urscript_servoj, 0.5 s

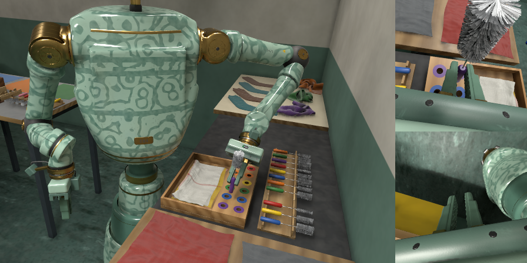R joints -19 20 -13 134 147 123 75, 247 -237 46, 13 -1 -99, -99 9 -13, 15. L joints 4 86 -56 134 -9 -17 77, 303 252 129, 54 -53 -65, -64 -76 9, 13. Torso joints 405. Base. Camera 987 -77 646, -86 26 -43, 27 96 5
servoj([-0.3354, 0.3457, -0.2210, 2.3341, 2.5608, 2.1399, 1.3136]) # right
rq_move(220) # right
servoj([0.0716, 1.5089, -0.9715, 2.3334, -0.1562, -0.2937, 1.3368]) # left
rq_move(225) # left
set_torso([0.405])
set_base([0.000, 0.000, 0.0000])

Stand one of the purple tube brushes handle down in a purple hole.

servoj([0.0419, 1.4038, -0.9669, 2.2932, -0.3130, -0.2908, 1.3017]) # left
rq_move(233) # left
set_base([0.000, 0.000, -0.0006])
